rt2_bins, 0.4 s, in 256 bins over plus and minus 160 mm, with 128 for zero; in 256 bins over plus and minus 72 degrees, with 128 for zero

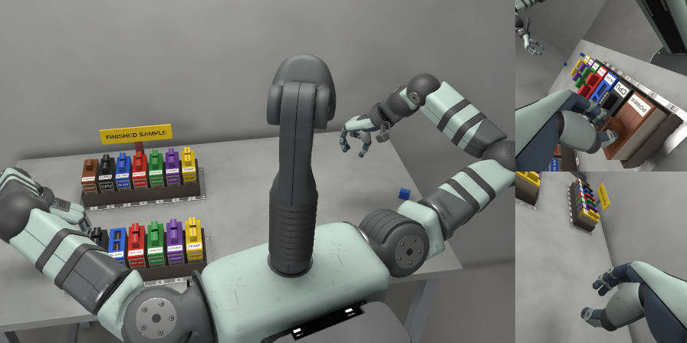R 451 -383 1072, 0 1 -100, 87 49 0, 29, tips 12 19 104, 20 60 105, 5 60 105, -9 34 55. L 542 312 961, 4 -2 -100, 29 96 -1, 10, tips 13 -27 104, 18 -50 105, 6 -49 105, -9 -35 48. Base. Camera -406 248 1873, 70 -30 -64, -40 -92 0

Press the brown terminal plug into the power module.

0 128 128 128 128 128 128 164 128 128 128 128 128 128 128 128 128 128 128 128 128 128 116 128 128 128 255 129 125 124 128 131 126 128 130 126 128 127 127 128 128 128
